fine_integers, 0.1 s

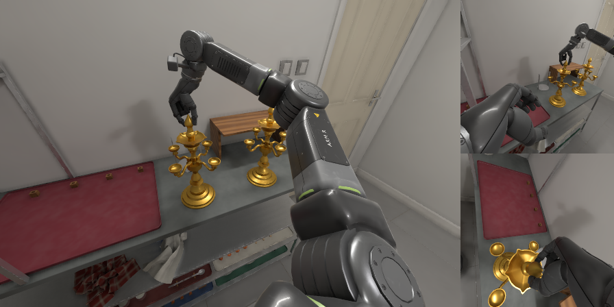R 525 -362 352, -25 -10 -96, 89 36 -27, 13, tips 14 27 124, 15 67 125, 7 43 69, -9 40 62, -21 40 56. L 438 124 365, -30 -63 -71, -78 59 -20, 40, tips 15 -20 124, 21 -74 125, 4 -74 125, -12 -75 122, -27 -77 109. Base. Head -47 33. Camera 63 -66 586, 56 -61 -56, -73 -68 2
52492,-36227,35226,-16652,-24638,3365,1337,1406,2701,12422,1508,6742,12531,680,4335,6926,-944,4031,6155,-2071,3951,5598,43806,12359,36495,10126,-22543,6549,3954,1520,-1971,12403,2098,-7434,12513,408,-7417,12505,-1241,-7485,12165,-2745,-7674,10890,0,0,0,-8189,5769

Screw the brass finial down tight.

52511,-36241,35307,-21725,-19710,2585,43,1604,4050,12081,1651,5442,12159,680,4335,6626,-1044,4031,5855,-2027,4023,5456,43826,12386,36495,10117,-22532,6562,3964,1532,-1949,12406,2095,-7440,12510,410,-7434,12510,-1242,-7459,12163,-2739,-7733,10894,1,3,1,-8185,5770
